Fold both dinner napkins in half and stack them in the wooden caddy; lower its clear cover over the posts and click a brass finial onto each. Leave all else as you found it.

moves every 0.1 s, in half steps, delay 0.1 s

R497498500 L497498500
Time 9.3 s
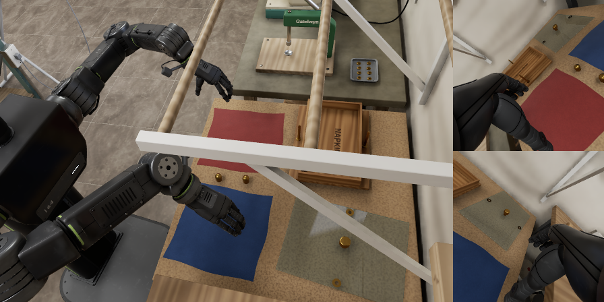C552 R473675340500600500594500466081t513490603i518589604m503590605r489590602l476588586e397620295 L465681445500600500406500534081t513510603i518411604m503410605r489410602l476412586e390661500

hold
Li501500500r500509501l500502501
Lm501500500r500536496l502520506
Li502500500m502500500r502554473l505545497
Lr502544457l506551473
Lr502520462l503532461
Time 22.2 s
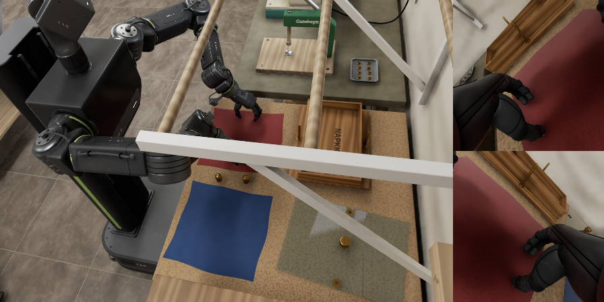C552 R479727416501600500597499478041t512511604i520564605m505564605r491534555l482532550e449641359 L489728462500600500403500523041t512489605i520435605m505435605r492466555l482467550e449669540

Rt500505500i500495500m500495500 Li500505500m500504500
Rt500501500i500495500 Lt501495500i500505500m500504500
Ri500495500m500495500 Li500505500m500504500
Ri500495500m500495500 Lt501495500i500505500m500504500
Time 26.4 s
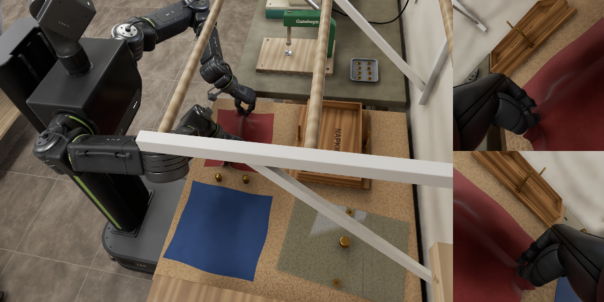C552 R479722416501600500597499478000t513526604i520536603m504534602r492536547l482535543e448637358 L488722462500600500403500523000t514472604i519461605m505464604r491464547l482465543e448667541

Li498506497
hold
hold
hold
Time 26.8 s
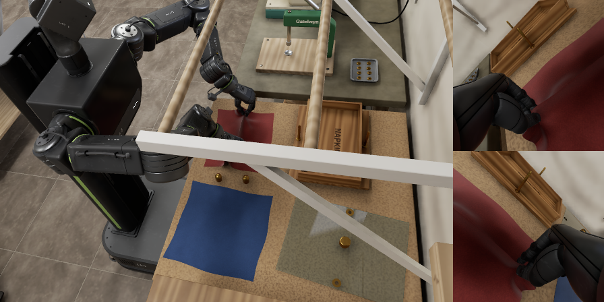C552 R479722416501600500597499478000t513526604i520536603m504534602r492536547l482535543e448637358 L488722462500600500403500523000t515472604i519460605m505464604r491464547l482465543e448667541

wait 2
R497484500 L499484498
R497468500 L499468498
R499444498499500498500 L502444499500500497500
R502426499499500496500 L502426499499500496500
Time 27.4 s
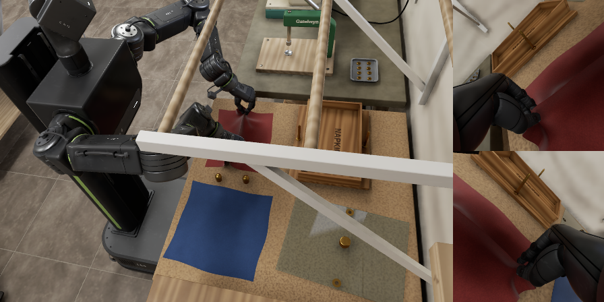C552 R479718416501600500597499478000t513526604i520536603m504534602r492536547l482535543e447634357 L489718462500600500403501523000t515472604i519460605m505464604r491464547l482465543e448665542

R506404498498500491500 L506404498498500491500
R509388495497500487500e466414499 L509386495496500485500
R513376494495502484500e457398507 L513374494496500483500e503456503
R519370495493500482500e453402509 L519370495497502480500e506444501
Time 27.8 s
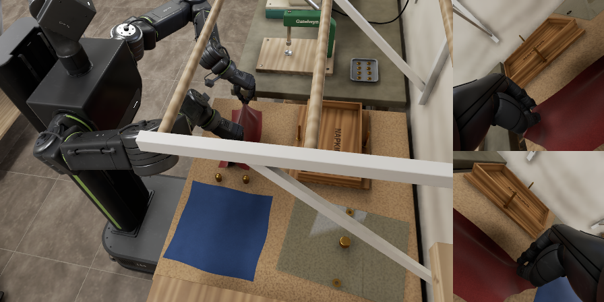C552 R481701416507600499597493477000t513526604i520536603m504534602r492536547l482535543e442622356 L491701462507600498403507523000t515472604i519460605m505464604r491464547l482465543e448660543

R535374492495500481500e457424501 L535376492497500480500e509438495
R555384489495500481500 L555386489497500480500e512436490
R580406485497502480500 L580406485495500481500e521450481
R599428482495502481500 L601426483495500481500e527466473
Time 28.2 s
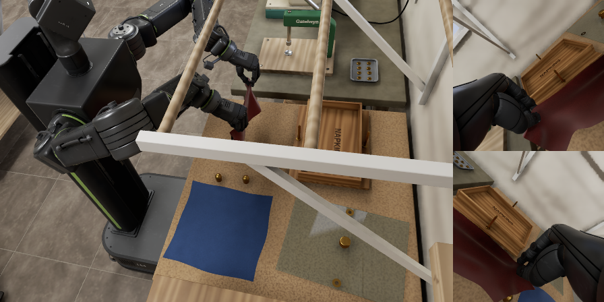C552 R489682415517598496596482478000t513526604i520536603m504534602r492536547l482535543e436612356 L499683460518598496404518523000t515472604i519460605m505464604r491464547l482465543e450650541

R613448481495500481500 L616446481495500481500e532480469
R619462482495500481500e522526508 L621460482495500481500
R617470480496500483500 L620470480495500481500
R610474481496500483500 L613474481496500483500
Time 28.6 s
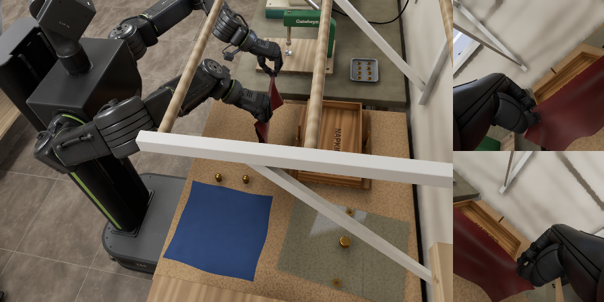C552 R508675412526596493594473478000t513526604i520536603m504534602r492536547l482535543e438614358 L519675458527596493406527522000t515472604i519460605m505464604r491464547l482465543e456647536

R589482483497500484500 L593480484497500484500
R567486487 L568486489
R538492493 L538492493498500491500
R517496496499500496500
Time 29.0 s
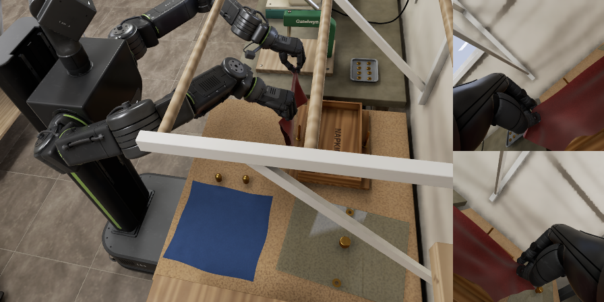C552 R521672410532594492592467478000t513526604i520536603m504534602r492536547l482535543e441617360 L532672456532594492408533522000t515472604i519460605m505464604r491464547l482465543e460647531

hold
L499498498
hold
hold
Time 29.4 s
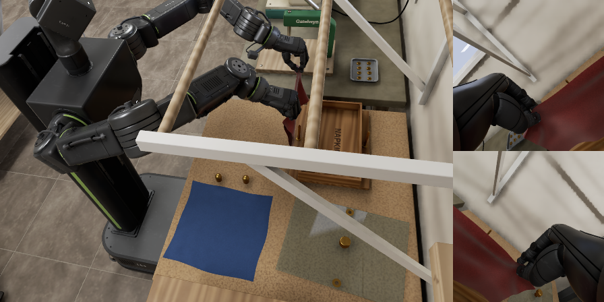C552 R522672410533594492592466478000t513526604i520536603m504534602r492536547l482535543e441617360 L533672456534594492409535522000t515472604i519460604m505464604r491464547l482465543e460648531

hold
hold
hold
R496500498
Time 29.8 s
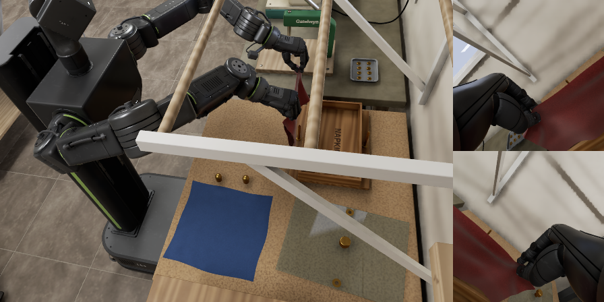C552 R522672410533594492592466478000t513526604i520536603m504534602r492536547l482535543e441617360 L533672456534594492409535522000t515472604i519460604m505464604r491464547l482465543e460648531

hold
hold
hold
hold
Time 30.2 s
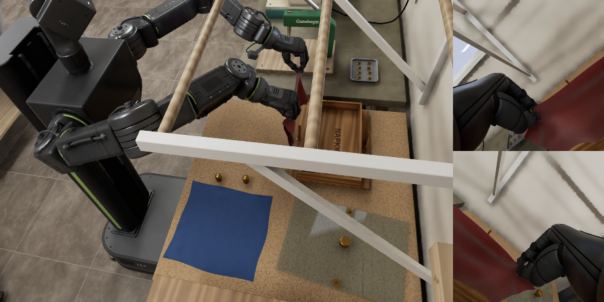C552 R522672410533594492592466478000t513526604i520536603m504534602r492536547l482535543e441617360 L533672456534594492409535522000t515472604i519460604m505464604r491464547l482465543e460648531

hold
R512504496499500496500 L512504496499500496500
R531512491497500490500 L531514491498500491500
R560526482496500483500 L561526484496500483500
R586538477494500474500 L586538477494500477500
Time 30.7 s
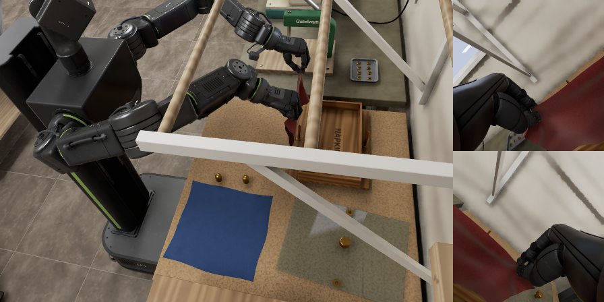C552 R523673410535593491591464478000t513526604i520536603m504534602r492536547l482535543e442618361 L534673455535593492409536522000t515472604i519460604m505464604r491464547l482465543e461648530

R606548472493498469500 L606548472493500469500
R616552469492498465500 L616552469492500465500e536546440
R616554469492498465500 L616554469492500465500
R611552469492500465500 L611554469491500466500
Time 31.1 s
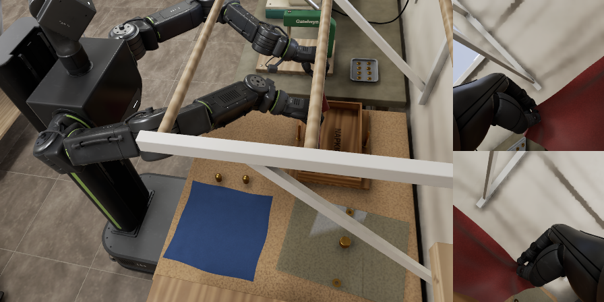C552 R542681405550586488584449480000t513526604i520536603m504534602r492536547l482535543e449632366 L553681451550586488416551520000t515472604i519460604m505464604r491464547l482465543e467656520

R601552473492500468500e530620550 L601552473492500471500
R589552477493500472500e521630552 L589554477494500474500
R568558479495500478500 L567556482497500480500
R545564482497500484500 L546562486497500484500
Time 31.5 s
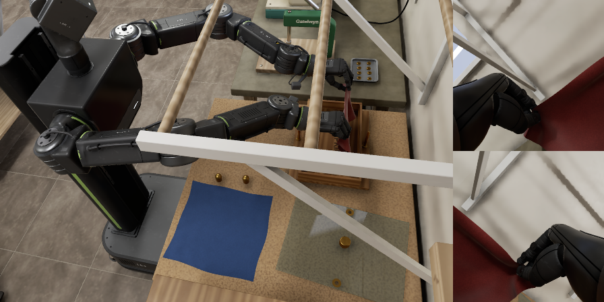C552 R560689402562577485575436483000t513526604i520536603m504534602r492536547l482535543e453650374 L571689447562577485425564518000t515472604i519461604m505464604r491464547l482465543e472665509

R512566493 L513564494
R483564501e497534513 L484564503
R459560507e499506496 L461562509
R445558511500500500500e501494489 L446558513501498502500
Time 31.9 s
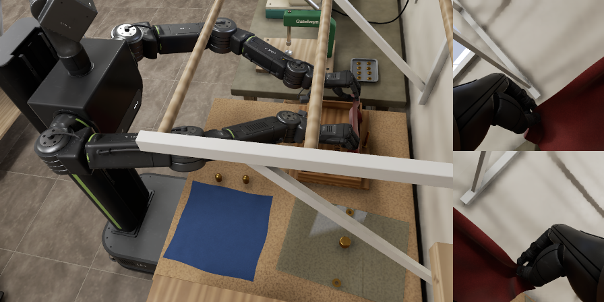C552 R562699401566573485571432483000t513526604i520536603m504534602r492536547l482535543e453658377 L573700446566573484429568517000t515472604i519461604m505464604r491464547l482465543e470674507

R438558512501500507500 L439556513502500506500
R433556513502500512500 L434554514503500510500
R430554512504500517500e497504464 L433554515503500516500
R433548513505500522500e495506465 L434550514503500520500e486494537
